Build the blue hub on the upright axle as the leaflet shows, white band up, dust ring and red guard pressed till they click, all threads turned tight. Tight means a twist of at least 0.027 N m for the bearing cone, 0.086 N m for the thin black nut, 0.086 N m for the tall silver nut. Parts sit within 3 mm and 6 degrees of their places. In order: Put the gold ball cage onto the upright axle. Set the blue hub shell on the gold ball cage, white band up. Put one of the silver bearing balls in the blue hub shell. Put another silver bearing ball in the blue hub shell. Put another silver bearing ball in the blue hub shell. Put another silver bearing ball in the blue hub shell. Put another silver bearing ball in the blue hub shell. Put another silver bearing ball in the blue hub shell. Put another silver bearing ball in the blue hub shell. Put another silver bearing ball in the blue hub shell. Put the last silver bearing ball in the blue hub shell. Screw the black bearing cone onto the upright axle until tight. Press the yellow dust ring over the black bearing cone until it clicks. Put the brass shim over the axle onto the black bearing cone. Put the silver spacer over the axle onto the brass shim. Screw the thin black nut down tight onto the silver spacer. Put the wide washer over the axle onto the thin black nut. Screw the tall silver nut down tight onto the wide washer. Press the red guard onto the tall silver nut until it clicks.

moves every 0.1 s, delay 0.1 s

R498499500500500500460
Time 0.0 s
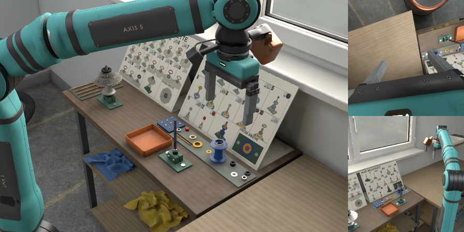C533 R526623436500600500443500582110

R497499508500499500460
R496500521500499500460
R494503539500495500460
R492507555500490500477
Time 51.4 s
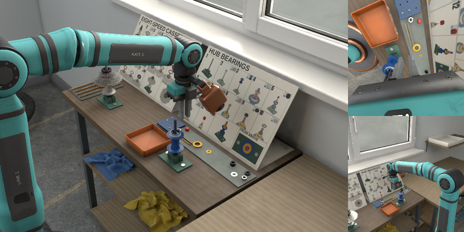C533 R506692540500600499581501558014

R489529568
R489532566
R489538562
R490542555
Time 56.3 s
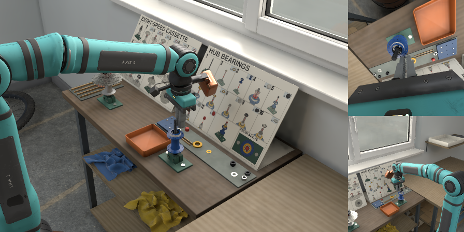C533 R502693525500600501451499587005

hold
hold
hold
hold
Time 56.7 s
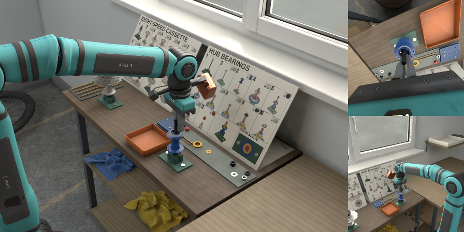C533 R502694521500600500449500586005

R499499500500500500510
R499499500500500500509
hold
hold
hold
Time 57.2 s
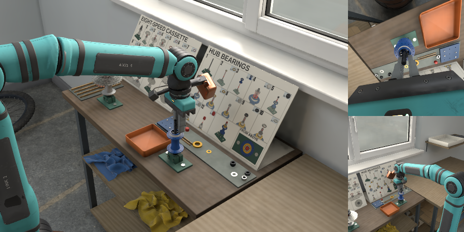C533 R502694521500600500449500586014

hold
R503496511500502499500
R505494524500507499500
R504495543500520500500
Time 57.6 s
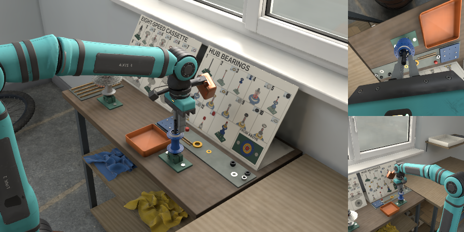C533 R502694522500600500449500586014

R501499555500534500500
R496503559500546500500
R493507557500552500500
R490510552500556500500
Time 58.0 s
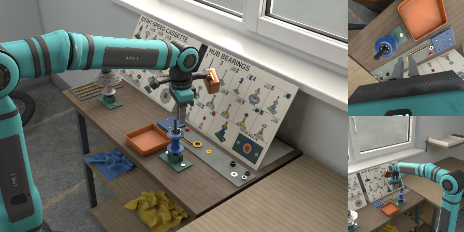C533 R503693536500600500474500597014

R488513548500557500500
R487515546501558500500
R486517544501558500500
R485519544501558500500
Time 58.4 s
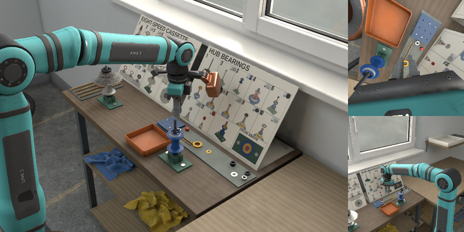C533 R500697551500600499532501595014

R483523544500558500500
R482530545500555500500
R481536544500550500500
R484539536500538500500
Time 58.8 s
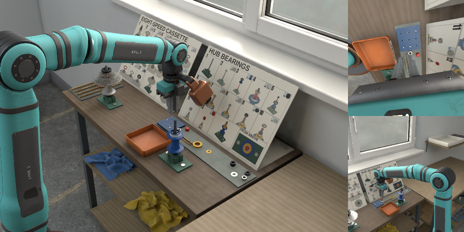C533 R496703564500600500580500560014

R488536526501525500500
R493525514
hold
hold
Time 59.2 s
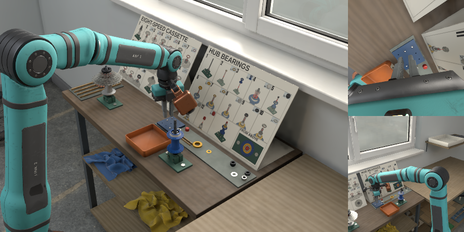C533 R492715574500600500595500530014

R499501500
hold
hold
R500505499
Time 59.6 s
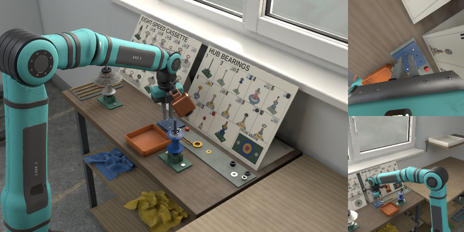C533 R491716575500600500596500529014

R500510499
R500513499
R500512500500501500500
R500508499
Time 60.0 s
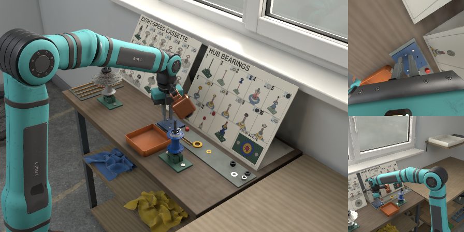C533 R491719575500600500596500529014

hold
R500501499500500500500
hold
hold
